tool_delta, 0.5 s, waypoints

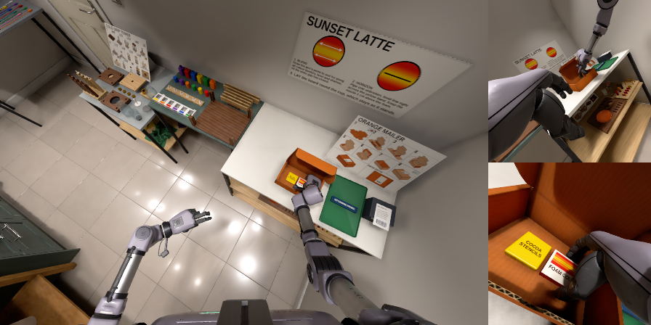R 353 956 233, 0 100 0, 52 0 85, 66, tips 15 6 124, 24 87 125, 5 87 125, -11 40 63, -27 38 58. L -192 813 30, 48 86 18, -76 51 -41, 70, tips 15 -4 125, 24 -89 126, 5 -89 126, -11 -40 66, -27 -38 60. Base. Camera 976, 0 93 36, 100 0 0

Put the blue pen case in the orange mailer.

R500483431500500500501t500500500i500500500m500500500r500500503l500500501 L500500500500500500499t500500500i500500500m500500500r500500500l500500499
